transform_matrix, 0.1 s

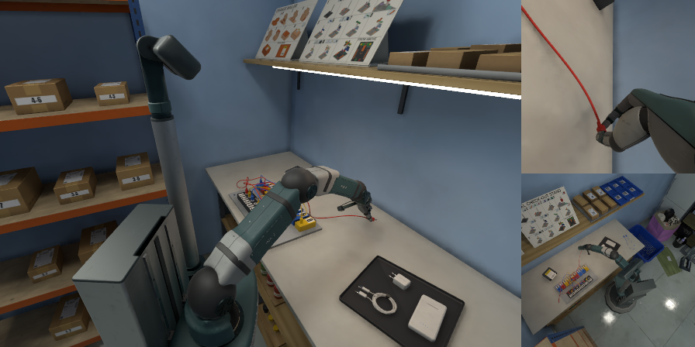R 605 536 64, 48 -10 -87, 21 98 1, 1, tips 15 35 124, 16 58 125, 7 44 64. Base. Camera 219 -406 742, -8 89 -45, 100 7 -3
matrix: -0.854 0.209 0.476 0.605 0.186 0.978 -0.096 0.536 -0.485 0.007 -0.874 0.064; gripper: 0.001; thumb: 0.015 0.035 0.124; index: 0.016 0.058 0.125; middle: 0.007 0.044 0.064
base: 0.000 0.000 0.000

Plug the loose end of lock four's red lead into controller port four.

matrix: -0.865 0.243 0.438 0.586 0.235 0.969 -0.073 0.541 -0.442 0.040 -0.896 0.112; gripper: 0.000; thumb: 0.017 0.049 0.119; index: 0.018 0.045 0.120; middle: 0.007 0.045 0.062
